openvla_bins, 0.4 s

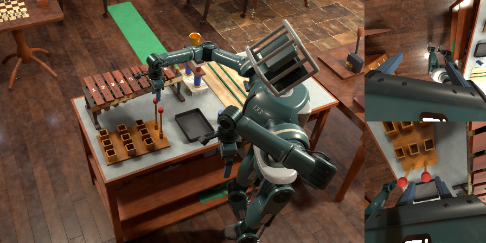R -130 -130 1983, -2 70 71, -39 -66 64, 50. L 143 135 1372, -2 70 71, -8 -71 70, 110. Base. Camera 1577, 2 -70 -71

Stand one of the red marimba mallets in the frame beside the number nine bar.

124 158 160 128 129 129 116 128 128 128 128 128 128 255 128 128 128
